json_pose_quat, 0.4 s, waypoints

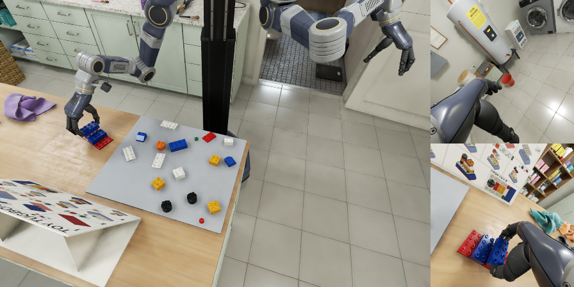R 397 -477 50, 1 1 -100, 83 -56 0, 58, tips 15 10 124, 24 82 125, 6 82 125, -10 43 56, -22 42 51. L 242 589 261, 0 0 -100, -62 -78 -1, 96, tips 15 12 123, 21 -106 124, 4 -106 125, -13 -107 122, -28 -104 102. Base. Camera 1008 10 702, -65 0 -76, -3 100 2
{"right": {"position": [0.397, -0.477, 0.050], "rotation": [0.004, -0.882, -0.471, -0.006], "gripper": 0.058, "thumb": [0.015, 0.010, 0.124], "index": [0.024, 0.082, 0.125], "middle": [0.006, 0.082, 0.125], "ring": [-0.010, 0.043, 0.056], "little": [-0.022, 0.042, 0.051]}, "left": {"position": [0.242, 0.589, 0.261], "rotation": [0.002, -0.944, 0.330, -0.001], "gripper": 0.096, "thumb": [0.015, 0.012, 0.123], "index": [0.021, -0.106, 0.124], "middle": [0.004, -0.106, 0.125], "ring": [-0.013, -0.107, 0.122], "little": [-0.028, -0.104, 0.102]}, "base": [0.000, 0.000, 0.000]}

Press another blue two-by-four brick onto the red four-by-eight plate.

{"right": {"position": [0.397, -0.477, 0.034], "gripper": 0.043, "thumb": [0.017, 0.043, 0.117], "index": [0.022, 0.064, 0.122], "middle": [0.005, 0.066, 0.121]}}
